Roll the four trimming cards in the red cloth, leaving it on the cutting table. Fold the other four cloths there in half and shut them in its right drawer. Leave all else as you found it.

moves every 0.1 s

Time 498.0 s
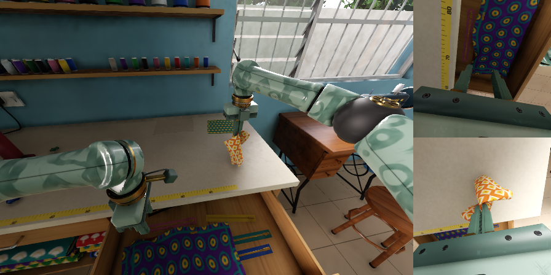C535 R524581359500600500598500520002e573535306 L456601289500600500518500402040e387549268 E490535

R473498496
R472499496
R472499496
R472498497500501501500
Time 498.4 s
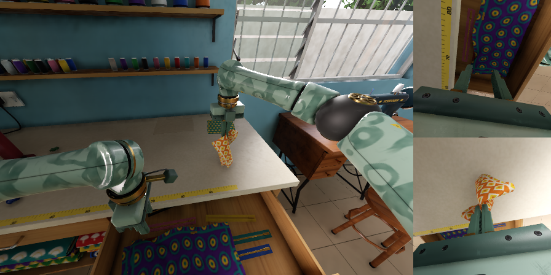C535 R512580358500600500598500520002e564534307 L456601289500600500518500402040e387549268 E490535

R473498496
R474499496
R478501497500500501500
R484503498
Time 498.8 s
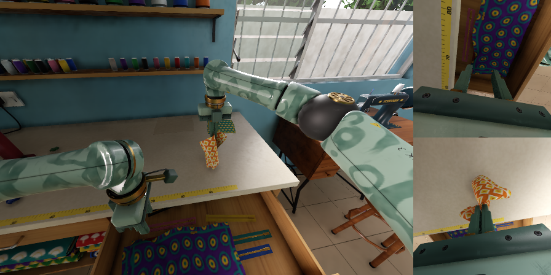C535 R501581357499600500598501519002e555534308 L456601289500600500518500402040e387549268 E490535

R493505499499500503500
R500507500499500505500
R504509501499500506500
R506510501499500506500
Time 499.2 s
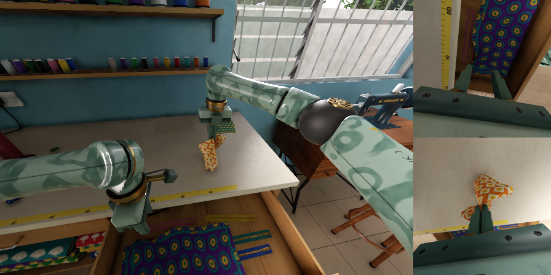C535 R501584357492600498598508519002e556536308 L456601289500600500518500402040e387549268 E490535

R507510500499500507500
R507509500499500507500
R508509501499500507500
R508508501499500507500
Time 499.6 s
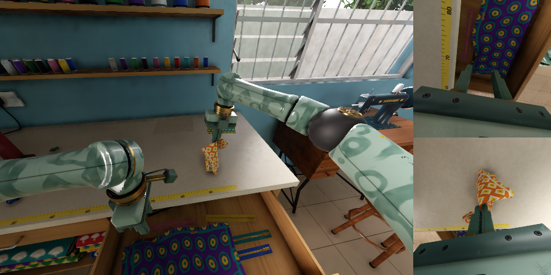C535 R504589358482598496597519518002e564541308 L456601289500600500518500402040e387549268 E490535

R508508501499500507500
R508508501499500507500
R508509501498500507500
R508508501498500507500
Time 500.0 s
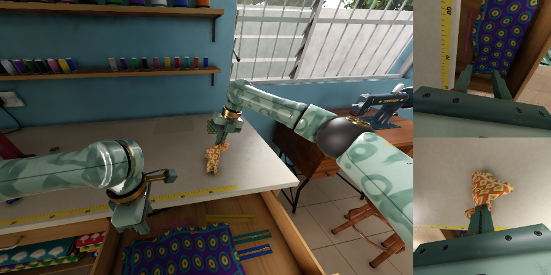C535 R507593358471596494594529518002e570546307 L456601289500600500518500402040e387549268 E490535

R508508501499500507500
R508508501499500507500
R508508500499500508500
R508509500499500507500
